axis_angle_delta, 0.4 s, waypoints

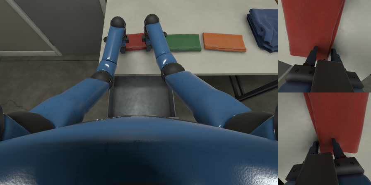R 701 -62 838, 17 2 -98, 98 12 17, 48. L 681 112 840, 17 2 -98, -98 -11 -17, 47. Base. Head 0 69. Camera 85 0 1525, 36 0 -93, 0 -100 0

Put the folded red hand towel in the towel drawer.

right position: 0.3 0.0 -0.9; rotation: 0.07 -1.00 0.01 0.1; gripper: 4.0
left position: 0.2 0.0 -0.6; rotation: -0.13 0.99 0.03 0.1; gripper: 4.0
base: 0.0 0.0 0.0
